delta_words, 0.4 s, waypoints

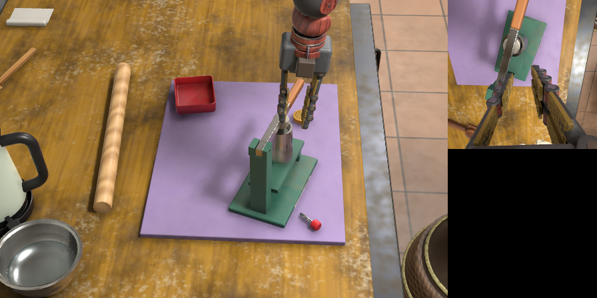R 112 975 1128, -10 100 1, 99 10 -6, 32. Camera 1224, -2 69 73, 100 3 0

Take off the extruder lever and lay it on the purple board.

R left 19 up 17 away 38 tipnear 17 cw 14
